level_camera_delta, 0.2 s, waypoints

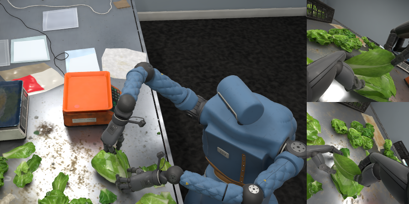R -96 1238 1185, 13 96 24, -72 26 -64, 0, tips 17 41 123, 24 56 124, 6 56 124, -13 40 63. L -60 1328 1130, -60 44 67, 72 -6 69, 44, tips 17 -20 124, 26 -76 125, 6 -83 125, -16 -83 121. Camera 1382, 3 64 77, 100 -4 0

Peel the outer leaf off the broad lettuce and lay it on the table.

R493485509496500496501t503517493i499491497m500491497r500500498 L500500500500500500494t500497499i500501500m500503499r500500500
